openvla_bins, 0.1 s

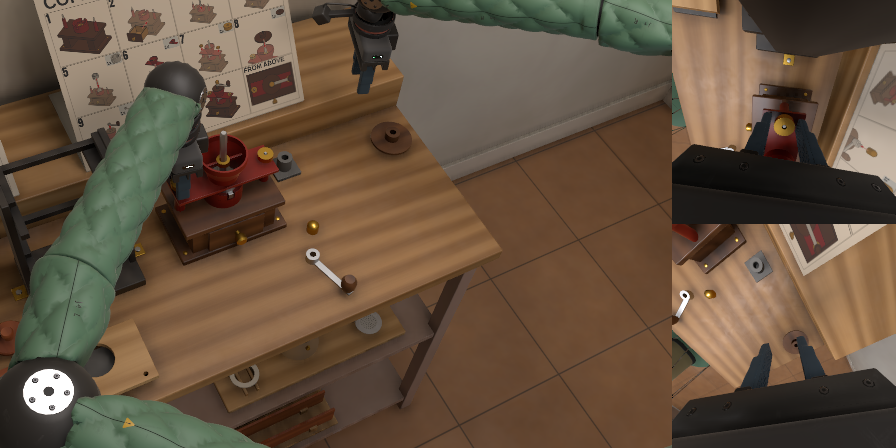R 44 -256 1512, -12 56 82, -19 -82 54, 36. L -254 -68 1393, -13 57 81, -38 -78 49, 35. Camera 2065, 12 -56 -82

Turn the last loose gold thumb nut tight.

128 128 128 128 128 128 83 128 129 128 129 130 131 38
